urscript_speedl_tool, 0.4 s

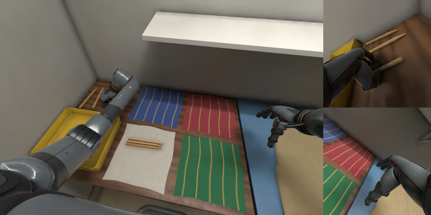R 370 441 268, 0 100 0, 21 0 98, 96, tips 17 -13 122, 29 106 123, 6 107 125, -18 107 121. L -286 628 544, 2 100 2, 99 -3 16, 0, tips 17 -33 107, 25 -56 108, 6 -44 66, -13 -41 59. Base. Head 11 50. Camera 628, 0 77 64, 100 0 0

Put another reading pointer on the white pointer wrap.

speedl(in_tool([0.000, 0.000, 0.000, 0.00, 0.00, 0.00]), a=5) # right
rq_move(0) # right
set_thumb([0.000, 0.000, 0.000]) # right
set_index([0.000, 0.000, 0.000]) # right
set_middle([0.000, 0.000, 0.000]) # right
set_ring([0.000, 0.000, 0.000]) # right
speedl(in_tool([0.000, 0.000, -0.034, 0.00, 0.00, 0.00]), a=5) # left
rq_move(255) # left
set_thumb([0.000, 0.000, 0.000]) # left
set_index([0.000, 0.003, 0.000]) # left
set_middle([0.000, 0.000, -0.003]) # left
set_ring([0.000, 0.000, 0.000]) # left
set_base([0.000, 0.000, 0.000])
set_head([0.00, 0.00])
